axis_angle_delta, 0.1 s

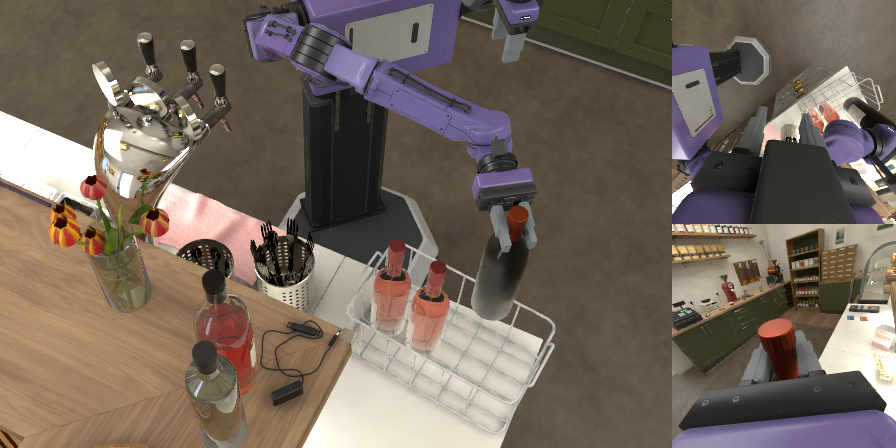R 761 -20 242, 98 -16 -12, -17 -99 0, 32. L 423 98 332, 0 0 -100, 99 -11 0, 48. Camera 1415 -576 1486, -52 19 -83, 32 95 1

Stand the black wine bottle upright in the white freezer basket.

right position: 1.4 -0.9 -0.9; rotation: -0.14 0.17 -0.97 2.3; gripper: 0.0
left position: -0.3 0.1 0.1; rotation: -0.66 -0.75 0.06 0.1
